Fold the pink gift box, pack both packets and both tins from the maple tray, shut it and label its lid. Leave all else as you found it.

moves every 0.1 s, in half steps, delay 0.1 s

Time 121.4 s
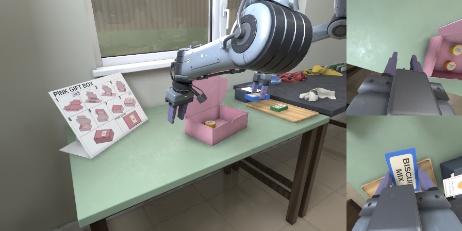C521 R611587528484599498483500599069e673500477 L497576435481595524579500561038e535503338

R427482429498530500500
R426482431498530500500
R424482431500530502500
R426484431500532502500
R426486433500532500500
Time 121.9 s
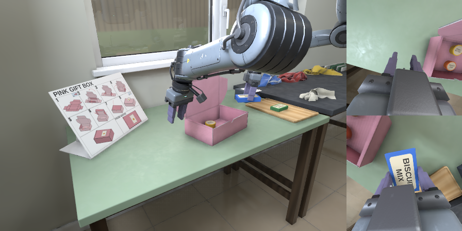C521 R590582508483599502513500599069e666507463 L497575434481595524579500561038e535503338

R422490435500530500500
R420494436500530500500
R420498438500530500500
R418498440500530502500
R418500440500530502500
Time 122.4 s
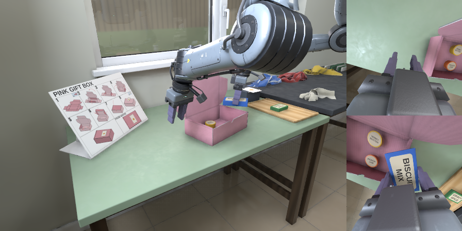C521 R571581493485599506539500592069e659510457 L497575435481595524579500561038e535503338

R418500440500530500500
R416500440500530500500
R416500440500530500500
R418500440500530500500
R418498440500530502500
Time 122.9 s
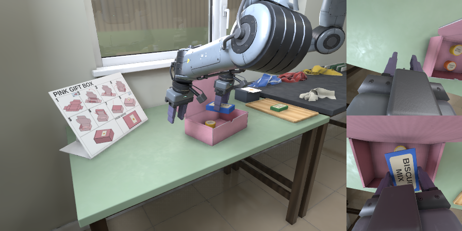C521 R546582474488599511566500575069e641511462 L497575435481595524579500561038e535503338

R418498440500532502500
R437500454500524500500
R469498478500510500500
hold
hold
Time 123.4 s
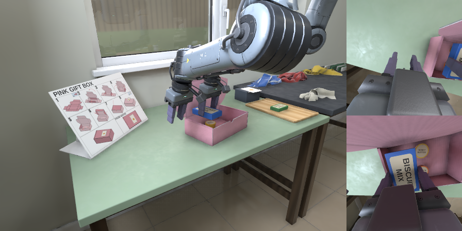C521 R532581465490599513578500563069e627510461 L496575434481595524579500561038e535503338

hold
R500540500500502500500
R504578502500504500500
R504590502
R502584500
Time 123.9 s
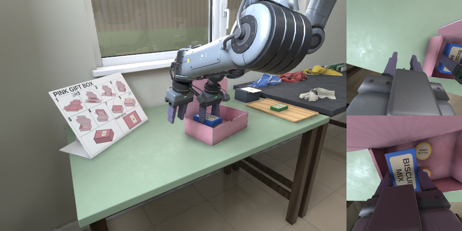C521 R533595466490599513579500561069e624510460 L497576435481595524579500561038e535503338

R500564500
R500542500500500500508
R500520500
R500506500
R500500500
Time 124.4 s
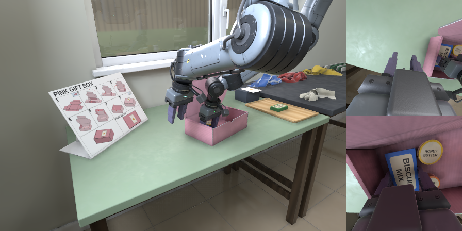C521 R533605465490599513579500561077e619509458 L497575435481595524579500561038e535503338

hold
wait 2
R500454500
R502408500
R506394504
R513406509500498500500
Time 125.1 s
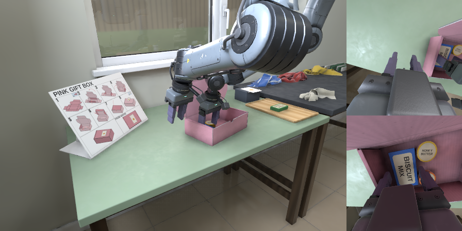C521 R533593465490599513579500561077e626510460 L497575435481595525579500561038e535503338

R538438527500486500500
R565470546500474500500
R584490560500468500500e584502508
R588498564500466500500e582498502
R588500564502466498500e575496489
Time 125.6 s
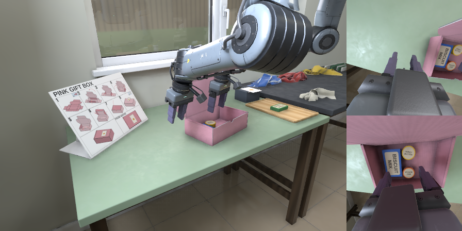C521 R548581476487599511565501576077e646511461 L497576435481595524579500561038e535503338

R588500562500466498500e566496478
R588502562500466500500
R588502564500466500500
R588500562500466500500
R588502560500466500497
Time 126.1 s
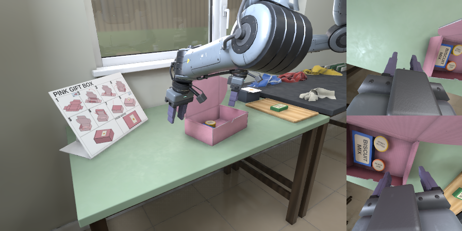C521 R570581492484599507540500592077e659510456 L497576435481595525579500561038e535503338

R592506558500466498500
R595510554500466498500
R595512548500466500500
R597514545500466500497
R599518543500466500500
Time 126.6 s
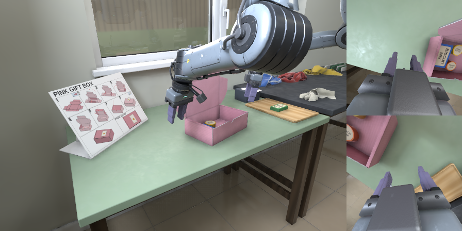C521 R599583508483599501505500600070e673505462 L497575435481595525579500561038e535503338

R599518543500466500500
R599518543500466500500
R597516545500466500500
R599516543500466498500
R599516543500466498500
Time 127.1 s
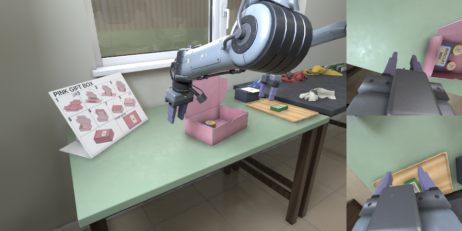C521 R626588520483599495472500596070e687495472 L497575435481595524579500561038e535503338

R599518543500466500500
R591516542500470500500e518472531
R556510526500482500500
R518504507
hold
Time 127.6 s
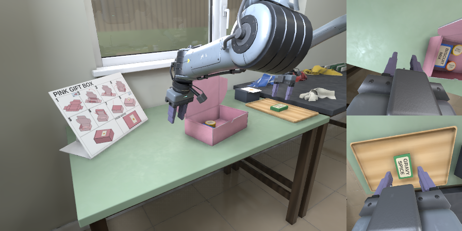C521 R647591530485598491450500586070e691489479 L497576435481595525579500561038e535502338

hold
R498530498500500500497
R496560496500502500500
R494566494
R498552500
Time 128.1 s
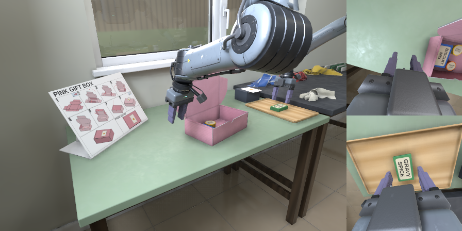C521 R646600529485598491450500587070e686492480 L497575435481595524579500561038e535502338

R502532502502500498497
R502512500
R500504498500500500497
hold
R498500502500500500497
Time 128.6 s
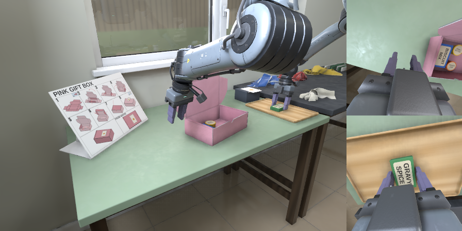C521 R647606529485599492450500587061e684494480 L497575435481595524579500561038e535502338

hold
R500500500500500500497
hold
R502498500500500500497
hold
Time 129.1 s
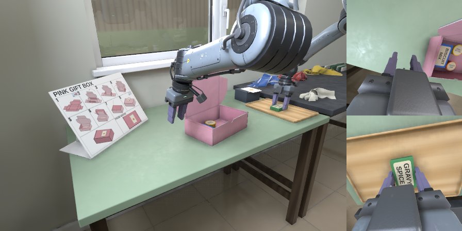C521 R646606529485599492450500587055e684494480 L497575435481595524579500561038e535502338

R500500500500500500497
hold
R496478498
R494436498
R480424493500508500500
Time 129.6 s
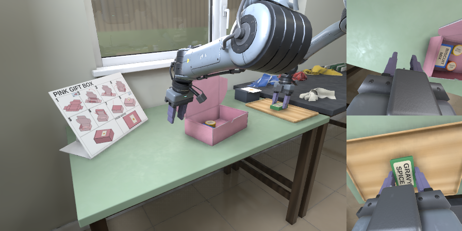C521 R646600528485599492450500587054e687492479 L497575434481595524579500561038e535503338

R453444481500522500500e512504469
R428468467500534500500
R416480462498538500500
R416482466498538502500
R416482468500538502500
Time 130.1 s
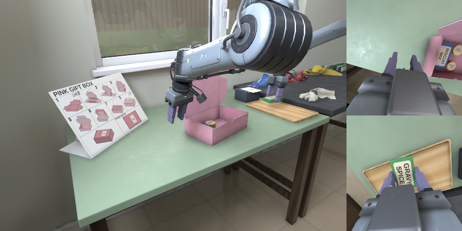C521 R628589521484599496478500597054e686496470 L497575435481595524579500561038e535502338

R418484464500538500500
R418484462500536500500
R416482466500536500500e453532457
R416482466500538500500
R416484464500538500500
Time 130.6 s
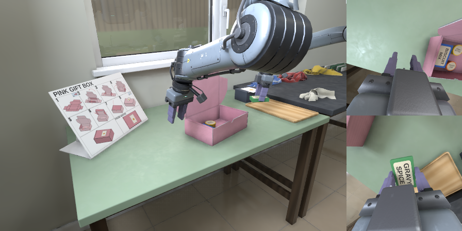C521 R607585512483599502510500600054e677503462 L497575435481595524579500561038e535502338

R418484464500536500500
R420484465500536500500
R420488461500538500500
R421492459500538500500
R423496457500536502500
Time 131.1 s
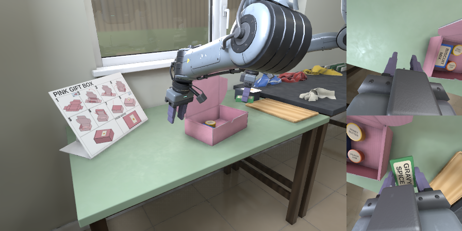C521 R583581501486599508548500588054e663509452 L497575434481595524579500561038e535502338

R423498455502536502500
R425500453500536500500
R425502453500538500500
R423502453500538500500
R442500464500528500500
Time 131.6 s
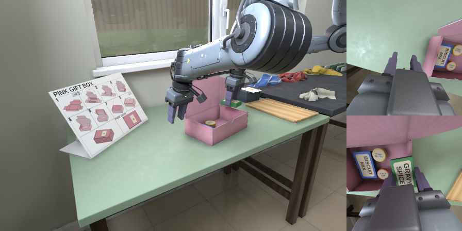C521 R562582488489599513575500566054e653510458 L497575435481595524579500561038e534502338

R473498482500512502500
R496500496
R502502500500500500500
hold
hold
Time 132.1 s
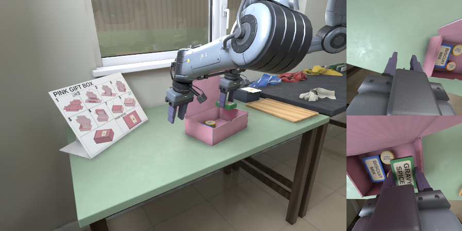C521 R558582485490599513579500561054e651511459 L497575435481595524579500561038e535502338

hold
R500540500
R498580498500498500500
R498592498
R498586500
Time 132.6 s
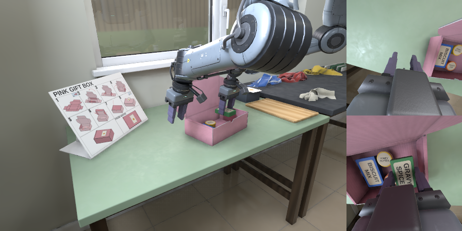C521 R558595485490599513578500562054e647511461 L497575435481595524579500561038e535502338

R500568502
R500544500500500500508
R500520500
R500506500
hold
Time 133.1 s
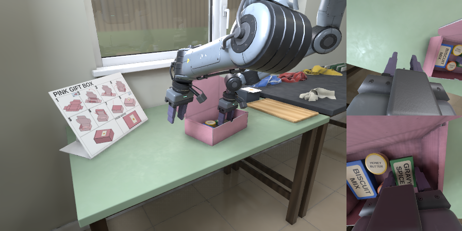C521 R558606485490599513579500562054e642511462 L497575435481595524579500561038e535502338

hold
hold
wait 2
R502468500e520500505
R502434500
R502422500
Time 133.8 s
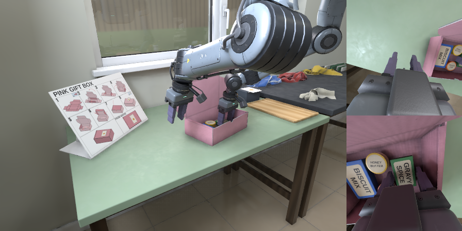C521 R558601485490599513579500562062e646511462 L497575434481595524579500561038e535503338

R498424498
R498424500
R500430502
R500458500
R500486500
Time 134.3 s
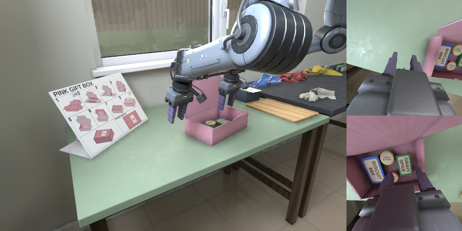C521 R558582485489599513579500562062e651511460 L497575435481595524579500561038e535503338

hold
hold
hold
R498490500e500488502 L500490500e500488500
R498472500e500472502 L500474500e500472500
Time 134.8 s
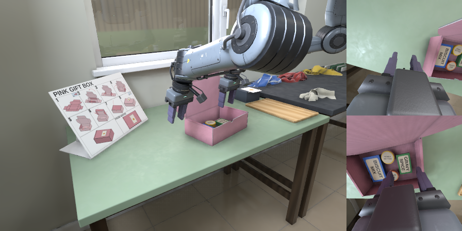C521 R558580485490599513579500562062e651510460 L497575435481595524579500561038e535502338

R500460500e502460502 L500460500e500460500
R500456500e502458500 L500456500e500458500
R500460500e500458500 L500458500e500458500
R500472500e500466500 L500470500e498466500
R500488500
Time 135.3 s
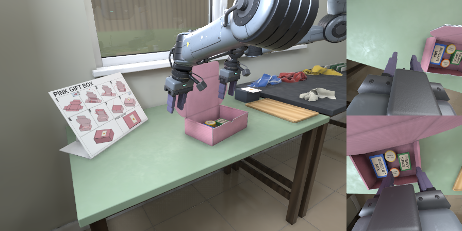C521 R558570485490599513579500562062e651499460 L497564435481595524579500561038e535491338

hold
hold
hold
hold
B498500500
B489499502
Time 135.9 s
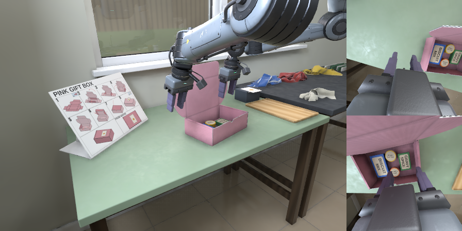C521 R558569485490599513579500562062e651499460 L497564435481595525579500561038e535491338

B474497505
B460496507
B451495509
B451495509
B458496508
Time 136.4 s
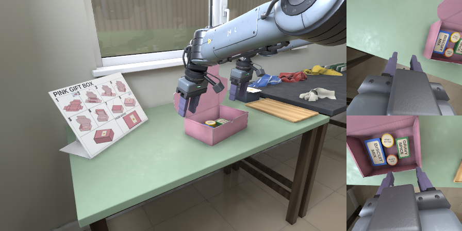C521 R570570468490599513577500564062e663499446 L511564416480595524577500563038e551491321

B472497505
B488498502
hold
hold
hold
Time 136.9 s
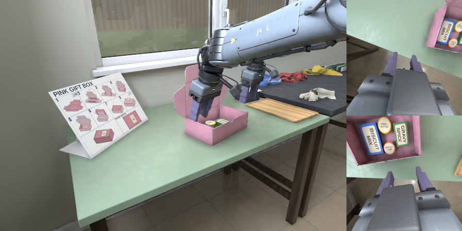C521 R574569463489599513576500565062e668499441 L515564410480595524577500564038e557491315

hold
hold
hold
R517494543504484504482 L490472531502510506500
R534488586509470509500 L482444565503520512500
R543486609511466509500 L478432583505524516500
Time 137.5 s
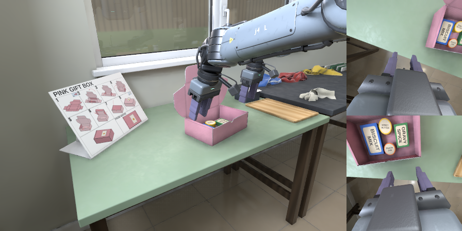C521 R577569469486598514571500571062e672499442 L514560414478594525580502560038e553492318

R541486601509464509500 L479434579503524516500
R540486597509464509500 L475432574503522516500
R541486601511466511500e526488534 L479432577505522514500
R539486601511466511500 L481434579505524514500
R536486593509464509500 L483438577503524514540
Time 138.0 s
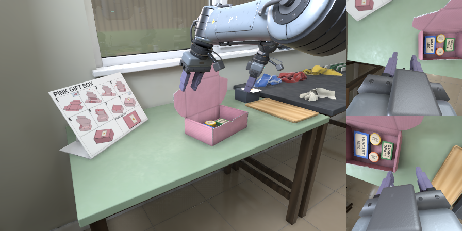C521 R587565494473595516547498588059e678497445 L508543434471590534589512544038e544494328

R517490569507464509500 L487450575497524510540
R499494548503464508500 L495462574490526505540
R484498529502464506500 L503472572484528503540
R475498520502462506500 L505478573482530503540
R473500514500462504500 L507480571482530501537
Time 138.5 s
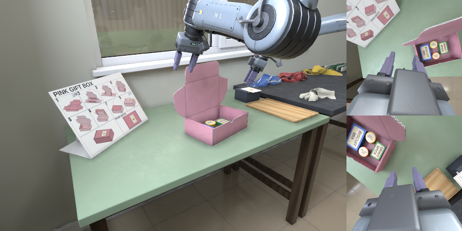C521 R589563512460591509510495599044e678492461 L506530456474590535596522516064e546499358

R475500514500462504500 L507480571482528501500
R475498514500464506500 L507480571482528501500
R475500514500464506500 L507480571482528501500
R475500514500462506500 L507480571482530501500
R475498514500462506500 L506480567482528501500
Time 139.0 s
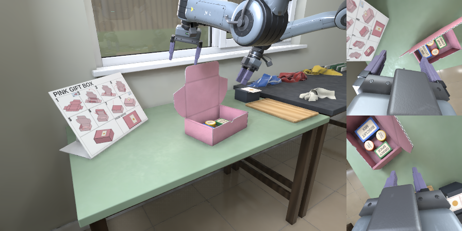C521 R582563516455589494475494597044e668488474 L508525476482595525596522485094e545492386

R475498514500462506500 L503486540490516499500
R477500514500462504500
R477500512500462504500 L500502498500500500500
R477500512502466506500 L500500500
R487498511502480504500
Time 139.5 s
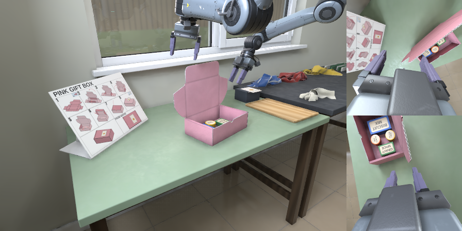C521 R576563520455587477443492582044e654479486 L509522483484597520594521474094e544489392

R498500502
hold
hold
hold
hold
L496520506
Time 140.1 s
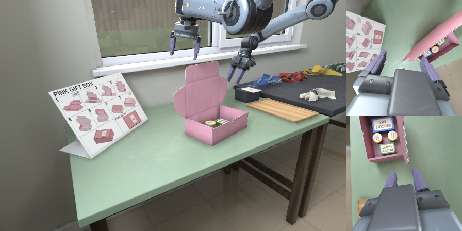C521 R575562521456586475438491578044e652478487 L509522483484597520594521474094e544489392

L493538510
L496534506
L500520498
L507510492
L509506489
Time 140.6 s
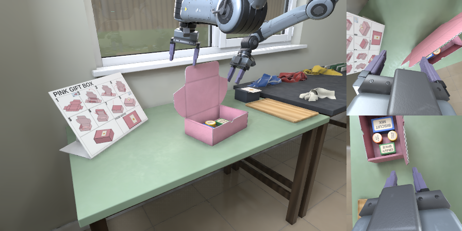C521 R575562521456586475438491578044e652478487 L508529484484597521594521474094e540489390

L515508483498504502500
L522512477498508502500
L526518476498514504500
L530526476496520506500
L530538476494524506500
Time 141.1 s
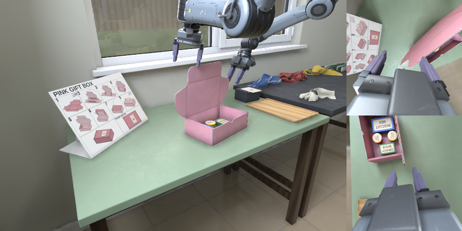C521 R574562521456586475438491578044e652478487 L513529480484597521592522466093e545492386

L530550478492526503500
L529560482490528503500
L523554491490528505500
L518552499492528503500
L514554503492528501500
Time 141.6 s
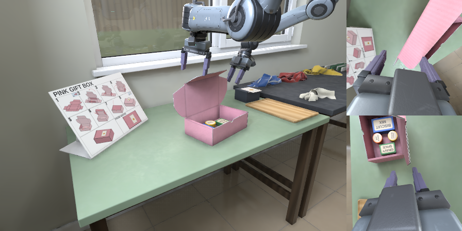C521 R575563521456586475438491578044e652478487 L520541476488598515580519443094e543492385

L509556511490528499500
R500500500 L501554518490526499500
L494548524492522497500
L493540522494518498460
L497528512496510498460
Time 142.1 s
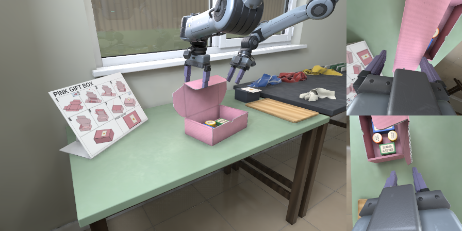C521 R575563521456586475438491578044e652478487 L521555480493599509564511424094e535486393

L502518500496504498460
L504516494
L504514494498500498460
L504514494496500498460
L504514494498500498461
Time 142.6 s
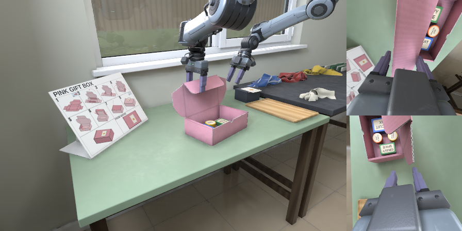C521 R575563521456586475438491578044e652478487 L522559479496600505562506422057e535484395

L507516492498500498500
L507516490496500498540
L507508490498500498540
L509504487500500500540
L511502483500500500540
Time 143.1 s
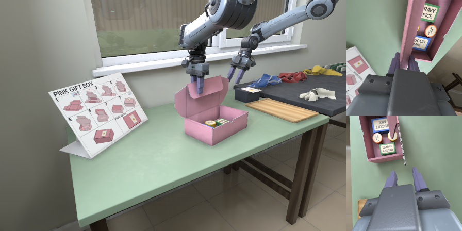C521 R575562521456586475438491578044e652478487 L524562477498600503562503422039e536485394

L511498485500500500540
L511498487500500500534
L505496484502500498500
R494504496498500498500 L476500468509500489500
R487508491 L443500452517502479500
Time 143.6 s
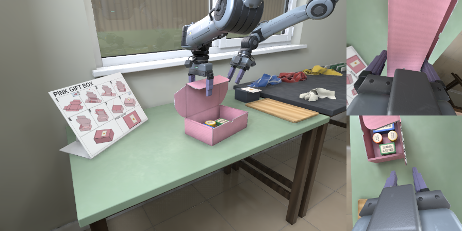C521 R575563521456586475438491578044e651478487 L526562473500600504562503422094e538489388

R479510491 L426502445522502475500
R483510491498500498500 L429504451522500473460
R486510493 L436510474522500473460
R484510493 L440518492522502473460
R484510493498500500500 L442522500522502473460
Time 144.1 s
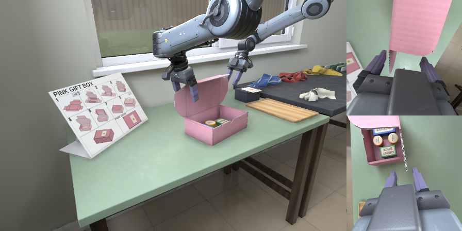C521 R570565518457587474438494578044e646477487 L507563462523594524562504422083e528488380

R484508493 L448520500522502477468
R490504495 L466510502515500487500
R498502498500500498500
hold
R500500500
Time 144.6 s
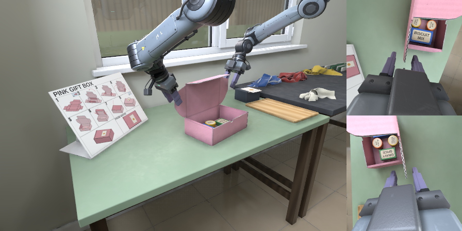C521 R568567517458587473438495578044e643477487 L498567462537586535562505422044e519482384

hold
hold
hold
hold
R500500500500498500460 L500500500500500500460
R500500502498498500460 L500500500498500500460
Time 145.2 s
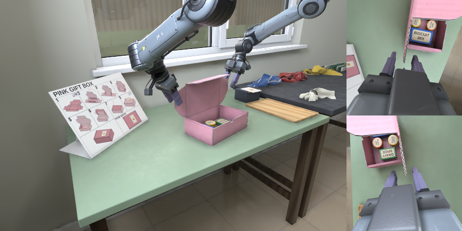C521 R568567517458587473438495578044e643477487 L498567462536586535562505422044e519482383

R498500502498500500460 L500500500498500498460
L500500500
R500500500500500498469 L500500498500500500468
hold
R500500502498498500500
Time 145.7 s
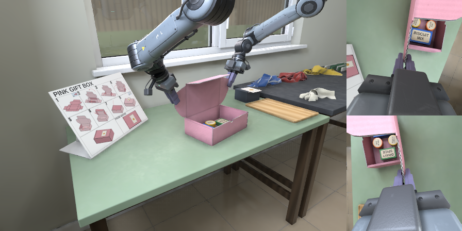C521 R567567517459587472438496578007e641475488 L498567462537586534562504422007e519482384

R500500500498502500500 L502500498498496500500
R505502492500516500500 L506500494500484500500
R511502485502530502500 L515502487502470500500
R513502479502536504500 L519504483504464500500
R511502479500536504500 L519502485504462500500
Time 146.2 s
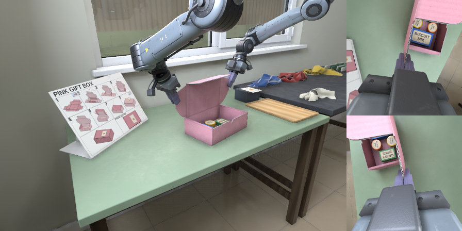C521 R569567515455586478450495586006e653483481 L500567460531586540574505433006e528490375

R507502480500536504500 L519502489504462500500
R505502478502538504500e552540435 L521502491504462500500
R504502476502538506500 L523502491504464500500
R502502476502536506500 L522502493506464500500
R499502478500536506500 L522502497506464500500
